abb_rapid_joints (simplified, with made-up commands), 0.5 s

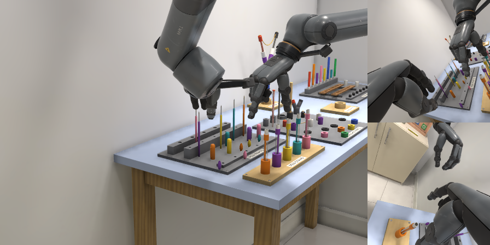R joints 2 44 -47 118 32 -46 -6, 416 -89 170, 5 0 -100, 54 84 3, 70, tips 17 -13 122, 29 105 124, 6 43 77, -13 40 66. L joints 49 63 -85 93 -160 -19 -129, 487 87 207, 17 -48 -86, -50 71 -50, 14, tips 17 -32 124, 25 -62 124, 6 -62 125, -14 -63 121. Torso joints 888. Camera -12 1062 491, 48 -83 -28, -87 -50 -1
T_ROB_R: MoveAbsJ [2.1,44.2,-46.8,117.9,31.9,-46.1,-6.1], v10, fine, tool0;
T_ROB_R: g_MoveTo 70.5;
T_ROB_R: Set_thumb [16.6,-13.1,121.8];
T_ROB_R: Set_index [28.9,104.9,123.7];
T_ROB_R: Set_middle [5.6,42.9,77.3];
T_ROB_R: Set_ring [-13.1,40.0,66.4];
T_ROB_L: MoveAbsJ [48.7,63.3,-85.3,92.8,-159.6,-19.2,-128.9], v10, fine, tool0;
T_ROB_L: g_MoveTo 14.0;
T_ROB_L: Set_thumb [16.6,-31.7,124.1];
T_ROB_L: Set_index [24.9,-62.1,124.5];
T_ROB_L: Set_middle [5.6,-62.4,124.9];
T_ROB_L: Set_ring [-14.0,-62.6,121.2];
Set_torso [888.1];

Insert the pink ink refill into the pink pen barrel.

T_ROB_R: MoveAbsJ [4.7,43.1,-45.4,114.3,33.5,-46.1,-5.3], v60, fine, tool0;
T_ROB_R: g_MoveTo 46.5;
T_ROB_R: Set_thumb [16.7,4.5,123.4];
T_ROB_R: Set_index [27.3,85.9,124.8];
T_ROB_R: Set_middle [5.6,44.0,75.0];
T_ROB_R: Set_ring [-13.2,40.1,65.8];
T_ROB_L: MoveAbsJ [48.8,63.2,-85.3,92.7,-159.7,-19.2,-128.9], v10, fine, tool0;
T_ROB_L: g_MoveTo 13.8;
T_ROB_L: Set_thumb [16.9,-31.2,123.5];
T_ROB_L: Set_index [24.5,-61.8,125.3];
T_ROB_L: Set_middle [5.6,-62.8,124.5];
T_ROB_L: Set_ring [-14.4,-62.5,121.2];
